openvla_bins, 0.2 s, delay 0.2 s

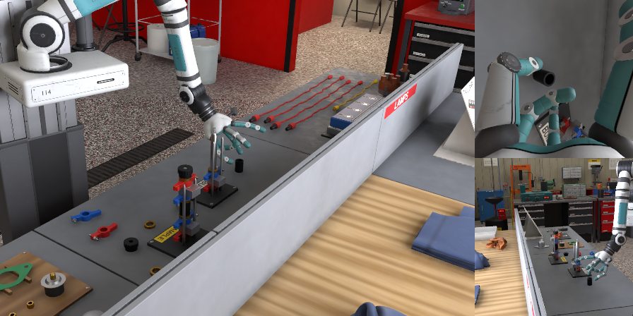R 0 -15 1802, 59 80 10, -16 23 -96, 115, tips 0 -41 147, 109 -35 131, 67 93 131, -24 33 147, 20 6 113. Camera 1670, 5 -89 -44

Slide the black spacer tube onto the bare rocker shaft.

131 133 128 128 128 128 184 128 128 128 128 128 128 128 128 128 128 128 128 128 128 124
